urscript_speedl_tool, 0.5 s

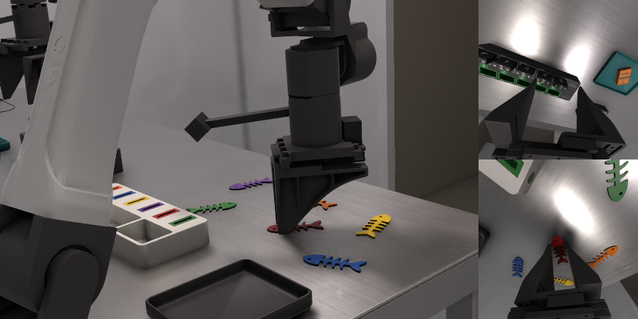R 28 279 676, 0 100 -2, -2 2 100, 27. L -384 170 1037, -3 100 2, -75 -4 66, 75. Camera 292, -2 29 96, 100 8 0

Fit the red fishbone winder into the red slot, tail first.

speedl(in_tool([-0.001, 0.003, 0.000, -0.01, 0.00, 0.00]), a=5) # right
rq_move(186) # right
speedl(in_tool([0.000, 0.000, 0.000, 0.00, 0.00, 0.00]), a=5) # left
rq_move(0) # left
